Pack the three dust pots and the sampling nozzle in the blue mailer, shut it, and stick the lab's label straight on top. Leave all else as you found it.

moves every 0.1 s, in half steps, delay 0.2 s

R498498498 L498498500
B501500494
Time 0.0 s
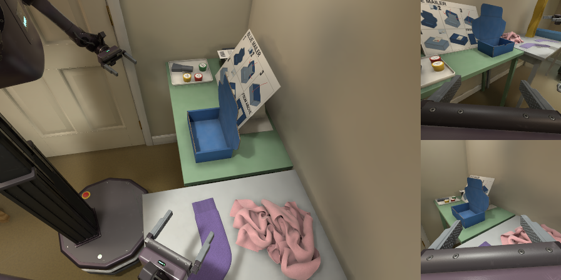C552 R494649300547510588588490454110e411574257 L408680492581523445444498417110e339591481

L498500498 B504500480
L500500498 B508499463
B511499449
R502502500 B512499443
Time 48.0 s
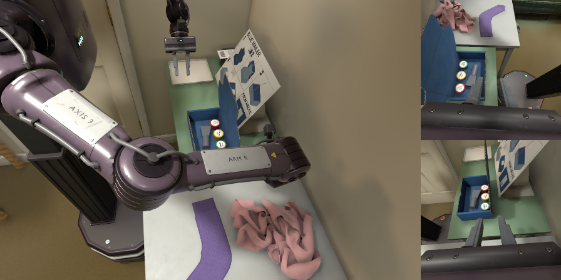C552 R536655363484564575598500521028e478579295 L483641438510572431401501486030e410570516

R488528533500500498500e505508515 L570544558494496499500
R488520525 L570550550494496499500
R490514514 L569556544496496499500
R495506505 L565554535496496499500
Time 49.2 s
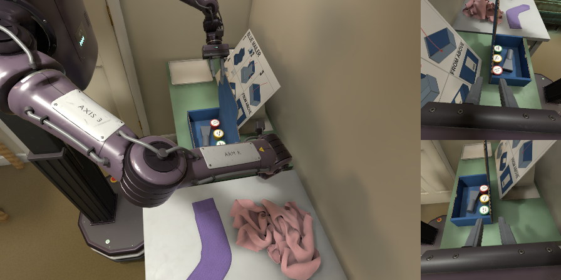C552 R533663372484565575598500521028e478581297 L515663461515564425402500480030e436582504

hold
L497498496
L497498494
hold
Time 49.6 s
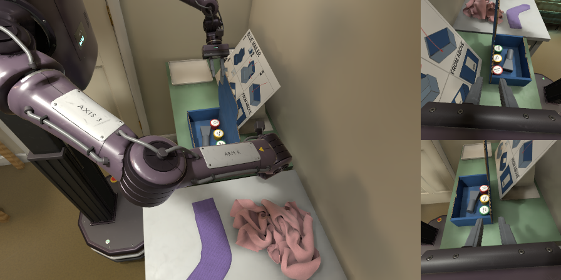C552 R534663372484564575598500521028e478581297 L515663461516564425402500479030e436582504

hold
hold
R497504505 L498504490e513496495
R496510513 L501514482e515500491
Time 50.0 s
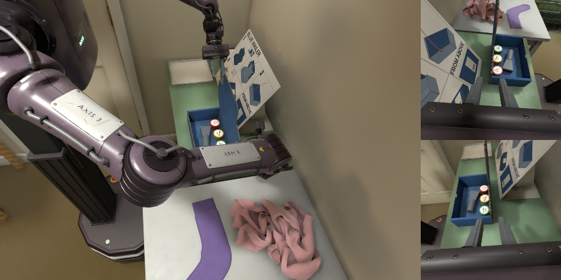C552 R534663372484565575598500521028e478581297 L515663461516564425402500479030e436582504

R494520523e513504526 L505522473e520506486
R494526534 L506528464
R492526534 L506526464500500498500
R489526530 L503522473
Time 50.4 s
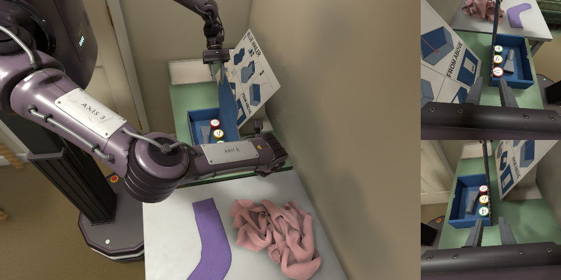C552 R533667377484564575598500521028e480583301 L517668455515564425402500480030e438583502

R492518522 L503512481
R492510514 L500506488
hold
hold
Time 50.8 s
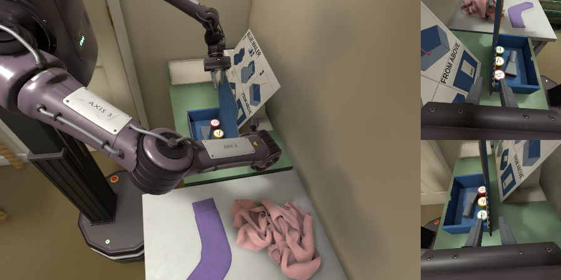C552 R532672383484564575598500521028e480586304 L518672451516564425402500479030e440586500

R498498498502500500472 L498498498500500500470
hold
R498498498500500500500
hold
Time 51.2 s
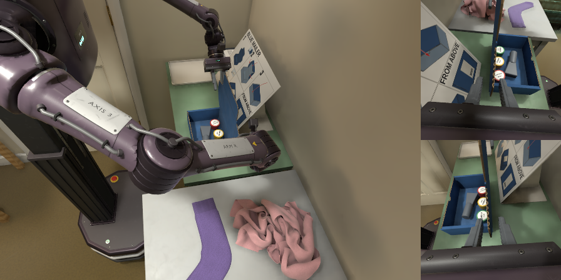C552 R532672383484564575598500521028e480586305 L518672451516564425402500479030e440586500

hold
hold
hold
hold
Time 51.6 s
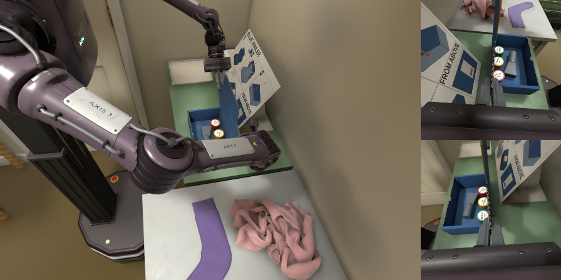C552 R532672383484564575598500521002e480586305 L518672451516564425402500480002e440586500

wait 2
R494500499500506500500 L495498497500494500500
R492500500500514500500 L493498497500486500500
R488500500500522500500 L489498494500478500500
R486500499500530500500 L487498494500470500500
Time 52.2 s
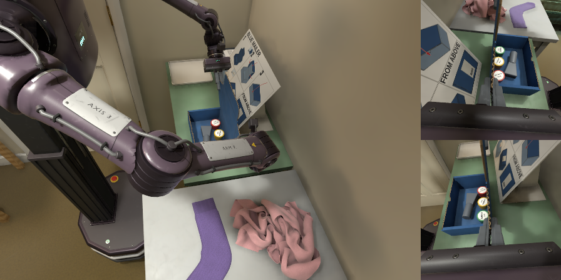C552 R532672383488564576599500516002e478587301 L518672451519564426403500475002e436587502

R484500499500534500500 L486498492500466500500
R484500501502536500500 L488498492500464500500
R486500503502536500500 L490498492500464500500
R488500502500536500500 L490500492500464500500
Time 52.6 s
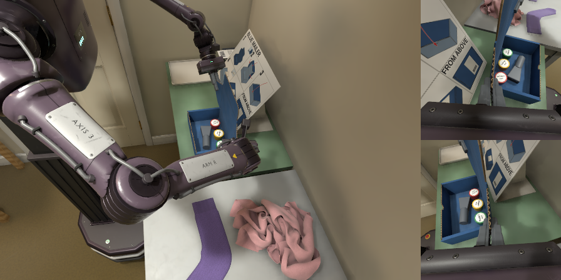C552 R529672383508564576600499491002e469591290 L515672450537564433413500452002e423588507

R489500504500536500500 L490500492500464500500
R489500504500536500500 L490500492500464500500
R487500505500534500500 L492498489500464500500
R487500505500534500500 L492498489500466500500
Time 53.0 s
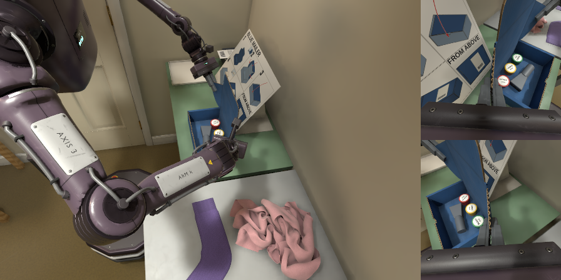C552 R527672383528564571593500463002e460594283 L513672449555564446429500429002e413589510

R489500506500536500500 L494500489500466500500
R489500506500536500500 L494500489500464500500
R489500508500534498500 L494500489500464500500
R489500508502534498500 L494500489500466498500
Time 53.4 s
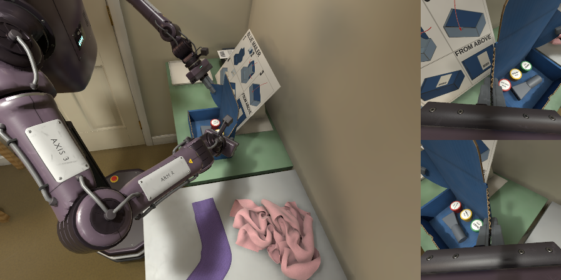C552 R525672384547565561579500439002e455598282 L512672447567564463452500412002e409590509

R489500508502534498500 L493500487501466496500
R489500508501534496500 L493500487501466496500
R487502508503534493500 L493502487501468494500
R487504507504534491500 L491504485500468492500
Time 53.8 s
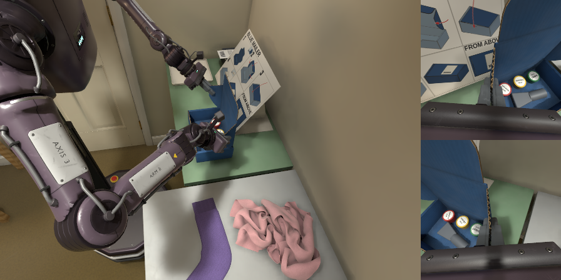C552 R523672386562563546560499420002e452604285 L511672444576563483478501403002e407596506

R485504507504532489500 L489504486500468488500
R485504507506532487500 L489506486499468486500
R483508507507530484500 L489506486499470484500
R483510505508526480500 L488508488500474480500
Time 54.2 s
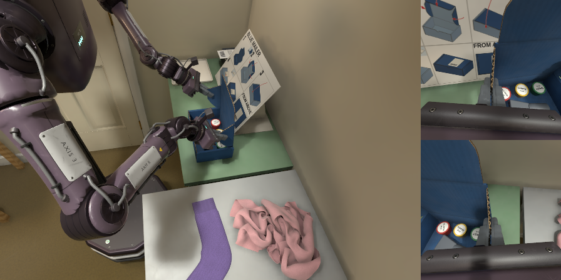C552 R520673388577557530537498407002e449612293 L509673442583556504503502400002e407607498

R480512502509520474500 L484512489501480473500
R480514500509514470500 L480514490503486471500
R479516498508508468500 L480516492506492468500
R479520496508506466500 L480516493506494466500
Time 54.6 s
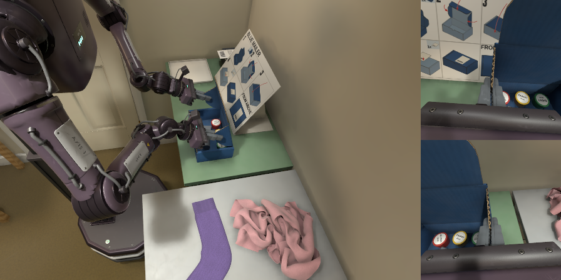C552 R516675389590540519521500402002e446621305 L506675440590540518520500402002e407618485

R481520495508502466500 L481518495508496466500
R483520495507500464500 L483518497508498466500
R485522495507502464500e452530568 L485520497508500466500e488532427
R485520495506502466500e445528577 L485520497506498468500e484532415
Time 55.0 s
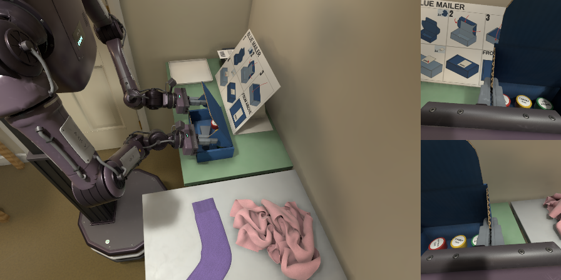C552 R513679388597514520520501402002e439626316 L502680439597513521522499402002e405625473

R485516497503502475500e457516573 L486516499506498477500e492522424
R489512498503502483500e471508560 L489510498503498485518e500512443
R493508497 L496506499503498493500e502506469
R496504499500500498500 L498502498
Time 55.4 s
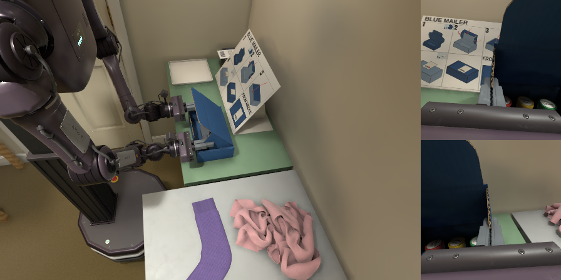C552 R510683387598494519520501402002e430630330 L499683438598494521521499402002e403630458

hold
hold
hold
L496498499
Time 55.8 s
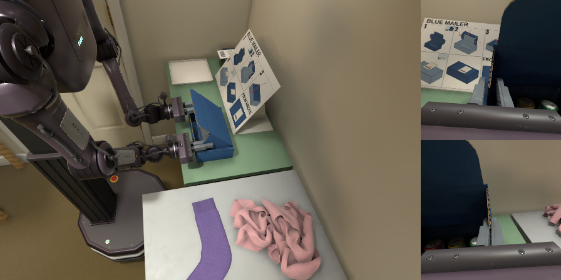C552 R510684387598493519519501402002e430631332 L499683438597493522522500402020e403630456

L483500497
L464502493e468502494
L442500484500502500500e442500493
L427496477500504502497e427494500
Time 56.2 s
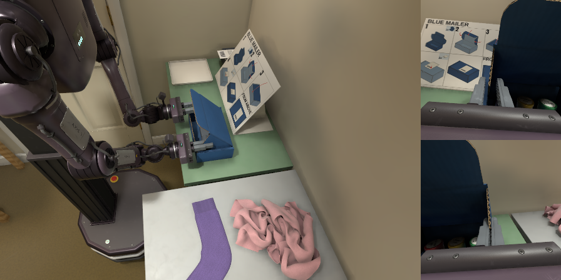C552 R510684387598493519519501402002e430631332 L496684437597493522522500402020e400631456

L425482469501510508500e418482530
L431464460503518514500e417470558
L446444451505524517500e440460582
L459434445506528521491
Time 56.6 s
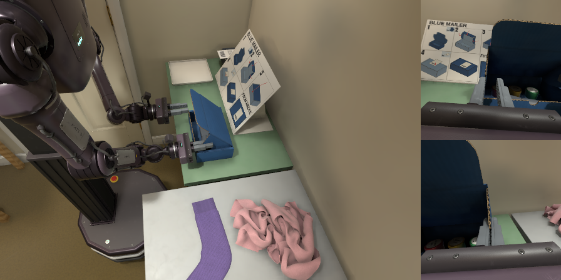C552 R510684387598493519519501402002e430631332 L480680430599500514514502401017e382627462

L472428440504530524500
R500498498 L484424438504530522494
L498422437504530522500
L512424435504530522500e543474557
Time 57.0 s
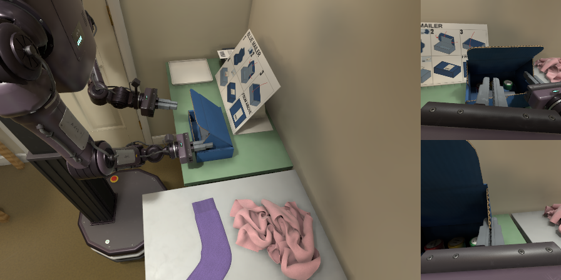C552 R510684387598494519520501402002e430631331 L474665418598517493492507401000e378617481

L527430436506528521500e585482553
L538440442506528521500e595486541
L553458445504528522500e581486530
L565474447504530524500
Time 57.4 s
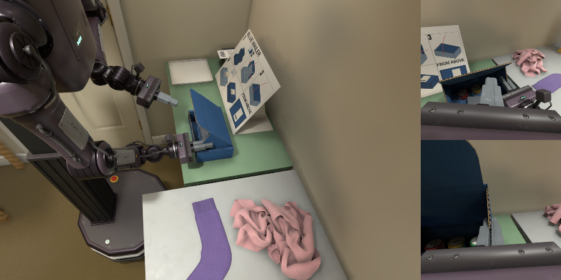C552 R510684387598494519520501402002e430630331 L479649404590534473469507405000e393613492

L575494455504530524500
L579518467504528524500e593470519
L565534480504524522500e583474511
L545540490503520518500
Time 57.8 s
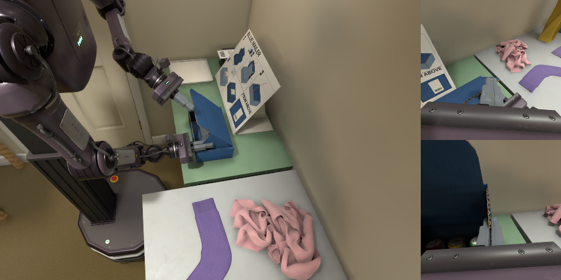C552 R510684387598494519520500402002e430631331 L495648394575550456448504415000e412608496

L519532492502512512500
L499520494
L493508495500502500500
hold
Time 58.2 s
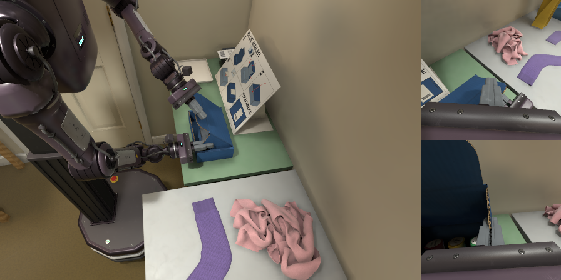C552 R510684387598493519520501402002e430631331 L501655393566557451440501420000e419607496

hold
hold
hold
hold
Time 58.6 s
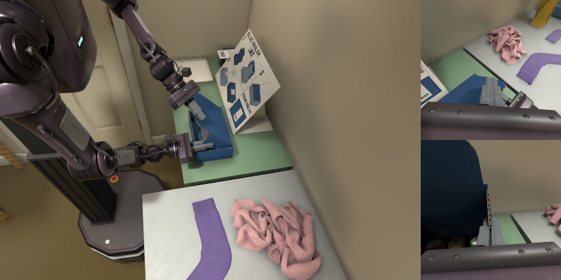C552 R510684387598494519519501402002e430631331 L501656393566557451439501420000e419607496

hold
R500498498
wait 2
L491506498
L485514495498500502500
L481520495
L478528494
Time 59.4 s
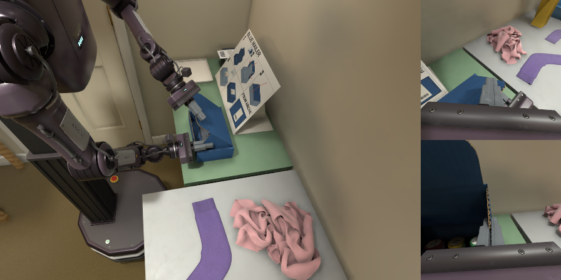C552 R510684387598494519520500402002e430631331 L500656392565557450439500420000e418607496

L483536495
L487540496
L496540499502500500500
L504540501501500496500
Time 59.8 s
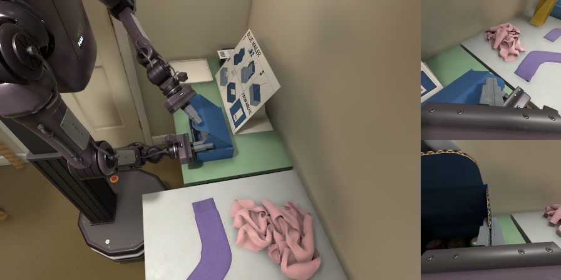C552 R510684387598493519520501402002e430631332 L497662392565557450439499420000e416609494

L509538502500502488500
L513534506500504478500
L516528507500504469500
L518520509500502467500
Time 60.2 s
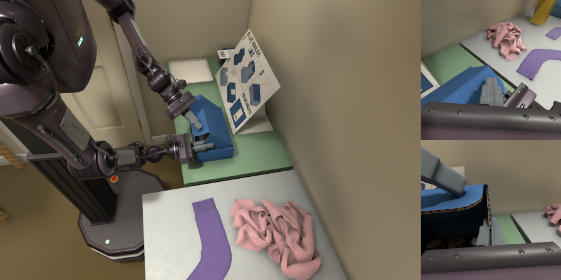C552 R510684387598493519520501402002e430631331 L498668391569551448439503421000e415612492

L516514507499500474500
L511510504501500484500
L498504500503500504500
L486498499502498522500
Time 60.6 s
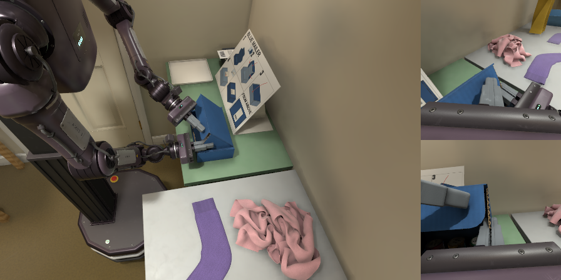C552 R510684387598493519519500402002e430631331 L501671393577533446439515422000e414615489

L483490497504496532500
L483486495505496536500
L487484496506496529500
R495498497502500498518 L489486498504496522500
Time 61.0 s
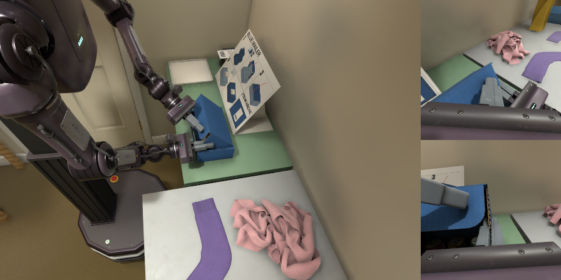C552 R510684387598494519519501402002e430631331 L498670392571547448438507422000e415612492

L494492499502498512500
hold
hold
hold
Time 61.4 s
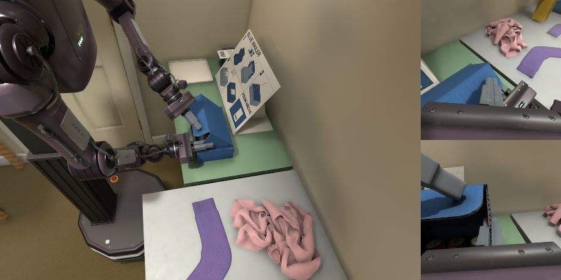C552 R510683387598493519519501402008e430631331 L497668392565557450439500420000e416610493

hold
R498500498
R485500497
R470500493e475502488
R455502486498498500500e461504475
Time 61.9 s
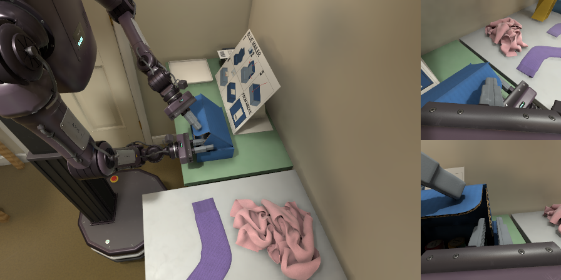C552 R510684387598493519519501402020e429631331 L497668392565557450439500420000e416610493

R447504477496494501500e460500459
R465504468493486503500e479494431
R493502463489480506497e501484406
R512500457485474509500 L500500498
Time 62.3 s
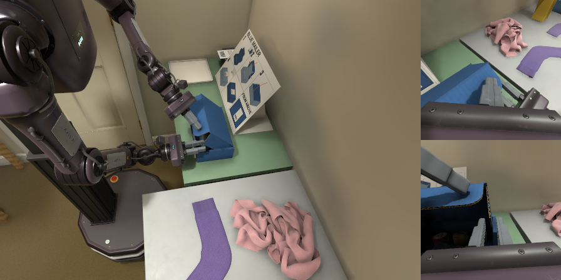C552 R500685384597495523523499403020e422631321 L497667392565557450439500420000e416610493

R524500455483470509500
R528500454483470509495
R528500456484470511494
R531500458482468512500
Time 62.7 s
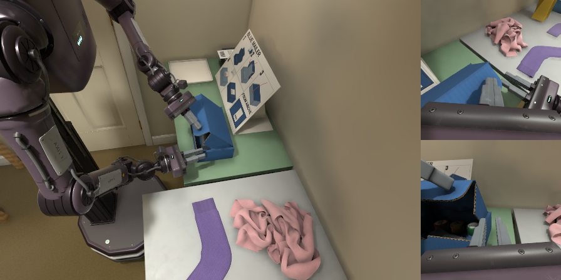C552 R504685374591504541542490410014e429623298 L497668392565557450439500420000e416610493

R533498459481468510500
R536496463483470509500
R539496468484470511496
R542496474482470512500
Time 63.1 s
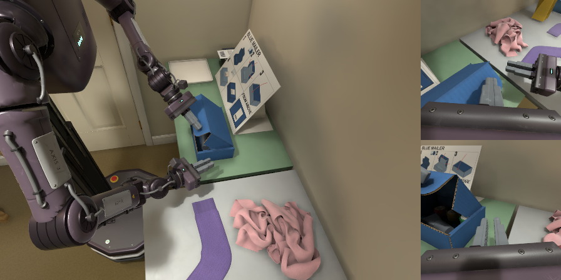C552 R511685365578518560562483424011e439609283 L497668392565557451439500420000e416610493

R545494479481470510495
R547494491484470511500
R549494501484470511500
R548494515482468512500
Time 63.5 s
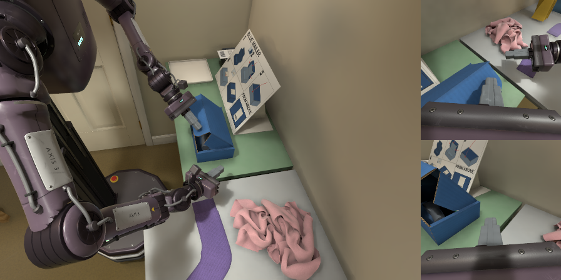C552 R521684360561533572579480442000e448598278 L497668392565557451439500420000e416610493

R542496527482468512500
R536498538481470510500
R529502545481470510500
R522502551482470512500
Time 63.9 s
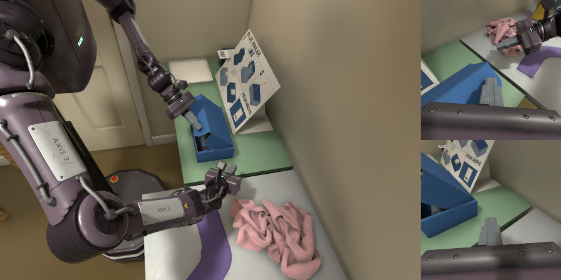C552 R531684364539547579592481466000e460593282 L497668392565557451439500420000e416610493

R516504554482470512500
R511506557481470510500
R507508558481470510500
R502508557481470510500
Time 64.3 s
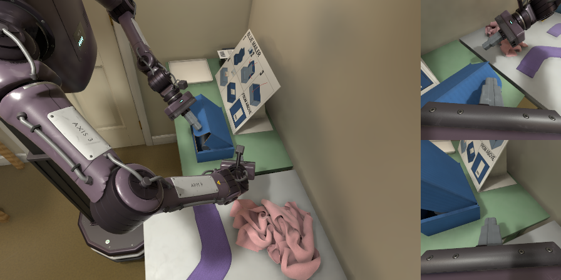C552 R536685375516560579599486490000e474590296 L497668392565557450439500420000e416610493

R499510557481470510500
R494512556483472509500
R492514552483476509500
R488520547487482507500
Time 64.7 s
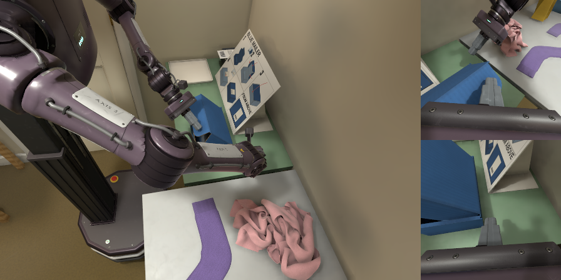C552 R537688388494570571599494515000e483589319 L497668392565557450439500420000e416610493

R483524542493488503500
R477524529
R476518515
R480512504
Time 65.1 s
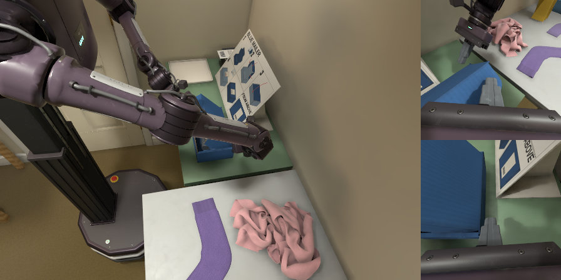C552 R535693398482575564596500527000e482592337 L497667392565557450439500420000e416610493

R484504499
hold
hold
hold
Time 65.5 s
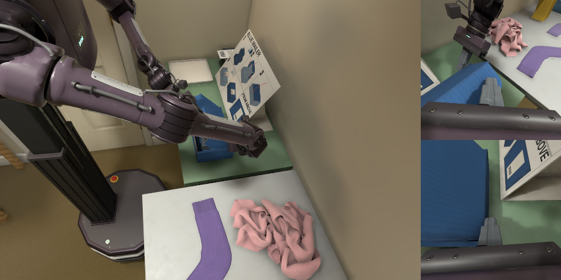C552 R532695399483575564596500527000e482593335 L497667392565557450439500420000e416610493

L500506500500500498500
L500514498499500492500
L498522498497502484500
L498526498498504478500
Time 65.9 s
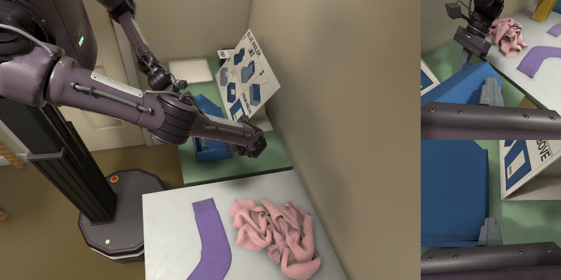C552 R532695399482575564596500527000e482593335 L497668392566556450439501420000e416611493

L500528500499504472500
L502526502498502468500
L502526502498500468500
L502526502498500470500
